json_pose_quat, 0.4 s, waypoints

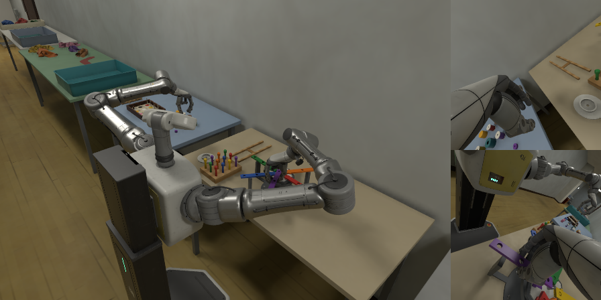R 489 -154 142, 1 1 -100, -46 89 0, 18, tips 16 33 134, 26 67 135, 7 67 135, -11 46 60. L 473 520 247, 0 0 -100, -100 4 0, 28, tips 15 -28 134, 26 -73 136, 7 -73 135, -11 -43 71. Base. Camera -362 -841 952, 54 66 -52, 77 -64 -1
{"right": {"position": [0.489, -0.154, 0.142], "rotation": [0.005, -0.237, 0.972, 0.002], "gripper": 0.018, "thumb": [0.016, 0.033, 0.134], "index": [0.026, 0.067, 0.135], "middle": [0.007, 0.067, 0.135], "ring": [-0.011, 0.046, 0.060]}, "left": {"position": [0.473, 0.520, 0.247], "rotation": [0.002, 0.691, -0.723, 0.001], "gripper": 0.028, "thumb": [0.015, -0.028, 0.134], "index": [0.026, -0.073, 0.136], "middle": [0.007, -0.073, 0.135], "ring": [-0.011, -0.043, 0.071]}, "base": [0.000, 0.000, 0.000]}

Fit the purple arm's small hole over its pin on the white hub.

{"right": {"position": [0.487, -0.156, 0.127], "rotation": [0.001, -0.245, 0.970, 0.000], "gripper": 0.002, "thumb": [0.015, 0.046, 0.130], "index": [0.025, 0.062, 0.134], "middle": [0.007, 0.061, 0.132], "ring": [-0.011, 0.045, 0.061]}, "left": {"rotation": [0.001, 0.691, -0.723, 0.000], "gripper": 0.029, "thumb": [0.015, -0.029, 0.134], "middle": [0.007, -0.072, 0.135]}, "base": [0.000, 0.000, -0.001]}
